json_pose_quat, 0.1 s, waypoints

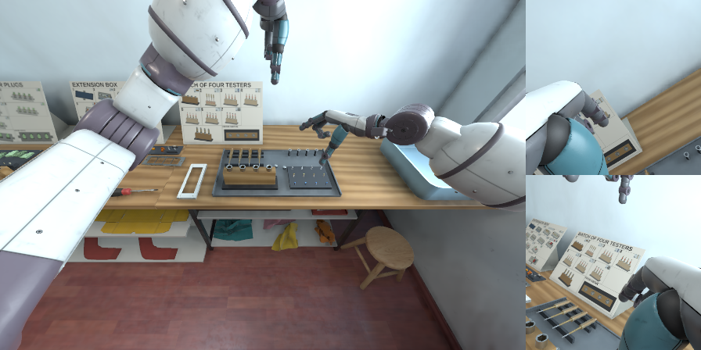R 728 -170 203, 14 52 -84, 84 39 38, 85, tips 21 -14 152, 21 129 153, 8 54 93. L 807 -31 402, 0 0 -100, -100 0 0, 85, tips 22 14 152, 22 -129 152, 9 -54 93. Base. Head 0 45. Camera 231 0 546, 71 0 -71, 0 -100 0
{"right": {"position": [0.728, -0.170, 0.203], "rotation": [0.072, -0.479, -0.831, -0.272], "gripper": 0.085, "thumb": [0.021, -0.014, 0.152], "index": [0.021, 0.129, 0.153], "middle": [0.008, 0.054, 0.093]}, "left": {"position": [0.807, -0.031, 0.402], "rotation": [0.000, -0.707, 0.707, 0.003], "gripper": 0.085, "thumb": [0.022, 0.014, 0.152], "index": [0.022, -0.129, 0.152], "middle": [0.009, -0.054, 0.093]}, "base": [0.000, 0.000, 0.000], "head": [0.000, 0.786]}

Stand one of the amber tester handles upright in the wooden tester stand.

{"right": {"rotation": [0.071, -0.484, -0.830, -0.269], "gripper": 0.086, "middle": [0.009, 0.055, 0.094]}, "left": {"position": [0.807, -0.032, 0.402], "rotation": [0.000, -0.707, 0.707, 0.000], "gripper": 0.086}, "head": [-0.007, 0.786]}
